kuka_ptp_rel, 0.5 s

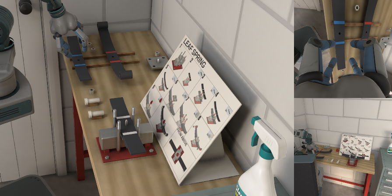R joints -62 94 -23 146 -11 37 41, 397 48 106, 35 -4 -93, 39 -90 19, 67, tips 0 -43 157, 43 0 158, 0 43 157, -43 0 157. Torso joints 571. Base. Camera -318 -1331 913, 51 65 -56, 80 -59 5

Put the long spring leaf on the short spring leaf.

PTP_REL {A1 -3.83, A2 -0.04, A3 3.65, A4 0.39, A5 2.14, A6 -4.49, A7 1.76}
GRIP(66.7)
